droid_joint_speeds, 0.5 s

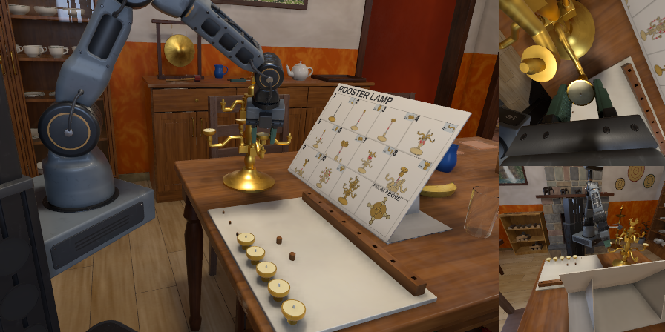R joints 43 20 106 25 51 -87, 431 -267 956, 30 16 -94, 47 -88 0, 38. Torso joints 454. Base. Camera -406 -669 1211, 83 44 -35, 48 -88 4

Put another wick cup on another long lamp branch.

[-0.03, 0.03, -0.02, 0.00, -0.01, 0.02, 1.00, 0.000, 0.000, 0.000, 0.000]
